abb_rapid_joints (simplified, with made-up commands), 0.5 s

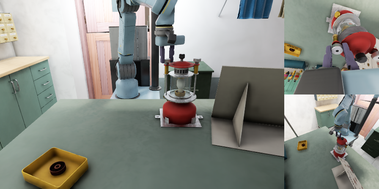R joints -18 16 12 87 -31 92 158, 484 216 256, 1 0 -100, -43 90 0, 26. Torso joints 391. Base. Camera 1184 180 405, -92 -7 -39, -6 100 -3
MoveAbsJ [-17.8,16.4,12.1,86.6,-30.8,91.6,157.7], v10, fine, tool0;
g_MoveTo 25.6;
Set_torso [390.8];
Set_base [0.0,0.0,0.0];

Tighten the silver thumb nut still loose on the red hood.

MoveAbsJ [-17.7,16.4,11.9,85.5,-31.3,93.0,157.3], v20, fine, tool0;
g_MoveTo 40.6;
Set_base [0.0,0.1,0.0];
